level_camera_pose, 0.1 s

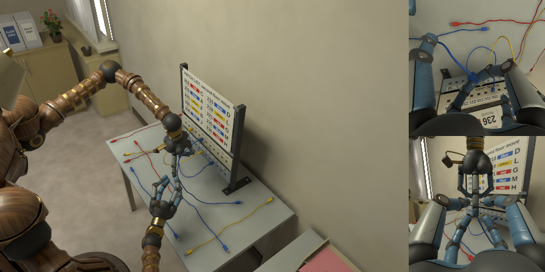R -139 1026 858, 23 -31 92, 74 67 4, 49, tips 0 -34 179, 35 0 179, 0 34 179, -34 0 179. L -104 1008 1023, 7 95 30, -97 0 23, 9, tips 0 14 162, 117 0 177, 0 -15 161, -116 0 177. Base. Camera 2049, 1 65 76, 100 -2 0
R465756465523469592574567504049t500500500i500500500m500500500r500500500 L474752506507595530403500523009t500500500i500500500m500500500r500500500 B500500500

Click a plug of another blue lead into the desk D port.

R464757466522469593574567505049 L474752506507595530403500522000t500492495i501500499m500513491r499500500
